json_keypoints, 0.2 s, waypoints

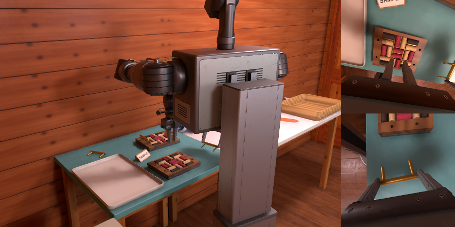R 462 -222 64, -17 39 -91, 91 42 0, 99. L 430 40 153, 0 0 -100, 25 -97 0, 24. Base. Camera -851 641 766, 86 -40 -32, -43 -90 -1
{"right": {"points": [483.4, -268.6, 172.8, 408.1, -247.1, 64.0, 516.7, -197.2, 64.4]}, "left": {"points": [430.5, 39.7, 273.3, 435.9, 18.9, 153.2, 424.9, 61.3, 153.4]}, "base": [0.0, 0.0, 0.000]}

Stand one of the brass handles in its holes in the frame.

{"right": {"points": [484.5, -243.3, 187.9, 419.5, -251.9, 73.5, 502.0, -179.7, 73.7]}, "left": {"points": [430.6, 39.7, 273.3, 435.9, 18.9, 153.2, 424.8, 61.2, 153.3]}, "base": [0.1, 0.0, -0.001]}
